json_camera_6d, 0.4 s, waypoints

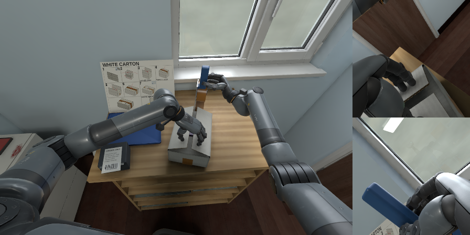R 141 -178 716, -98 -16 12, 20 -86 47, 16, tips 17 29 123, 25 62 124, 6 61 124, -14 61 121. L 59 96 633, 1 67 74, -98 -14 13, 55, tips 17 -15 123, 27 -85 125, 6 -87 124, -16 -82 121. Base. Camera 681, 0 -67 -74
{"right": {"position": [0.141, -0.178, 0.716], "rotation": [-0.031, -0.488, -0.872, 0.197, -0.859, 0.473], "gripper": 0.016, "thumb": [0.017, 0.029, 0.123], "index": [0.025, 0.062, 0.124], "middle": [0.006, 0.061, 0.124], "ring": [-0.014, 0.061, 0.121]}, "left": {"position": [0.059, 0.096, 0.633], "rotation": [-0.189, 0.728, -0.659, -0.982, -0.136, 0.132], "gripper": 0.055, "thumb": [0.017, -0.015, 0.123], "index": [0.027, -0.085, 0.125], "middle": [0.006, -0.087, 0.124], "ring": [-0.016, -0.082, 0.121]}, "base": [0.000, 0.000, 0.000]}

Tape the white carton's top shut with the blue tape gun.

{"right": {"position": [0.124, -0.178, 0.717], "rotation": [-0.033, -0.484, -0.874, 0.196, -0.861, 0.470], "gripper": 0.001, "thumb": [0.020, 0.062, 0.109], "index": [0.023, 0.043, 0.117], "middle": [0.006, 0.049, 0.119], "ring": [-0.014, 0.058, 0.120]}, "left": {"position": [0.059, 0.108, 0.644], "rotation": [-0.189, 0.726, -0.661, -0.982, -0.138, 0.129], "gripper": 0.039, "thumb": [0.018, -0.025, 0.123], "index": [0.027, -0.079, 0.125], "middle": [0.006, -0.079, 0.124], "ring": [-0.016, -0.078, 0.121]}, "base": [0.000, 0.000, 0.000]}
